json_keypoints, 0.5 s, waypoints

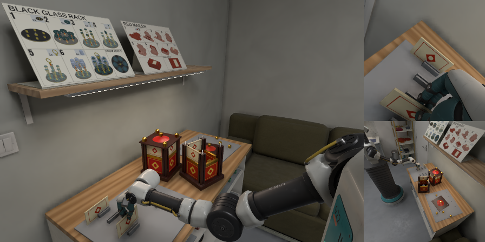R 667 -207 75, 0 0 -100, 100 -2 0, 0, tips 15 41 124, 24 54 125, 6 55 125, -10 40 63, -21 39 57. Base. Camera 168 286 724, 43 -84 -33, -89 -45 0
{"arm": {"points": [667.9, -206.9, 194.9, 657.4, -206.4, 74.9, 677.4, -206.8, 74.8], "thumb": [14.9, 40.7, 124.0], "index": [24.3, 54.3, 125.2], "middle": [5.9, 55.0, 125.0], "ring": [-9.6, 40.3, 63.1], "little": [-21.0, 39.4, 57.0]}, "base": [0.0, 0.0, 0.000]}

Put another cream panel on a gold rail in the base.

{"arm": {"points": [641.7, -273.2, 271.7, 631.3, -272.7, 151.8, 651.3, -273.1, 151.7], "thumb": [16.9, 58.1, 117.2], "index": [21.8, 45.5, 122.0], "middle": [5.5, 47.8, 121.5], "ring": [-9.6, 40.8, 57.9], "little": [-20.7, 39.7, 54.1]}, "base": [0.0, 0.1, 0.000]}
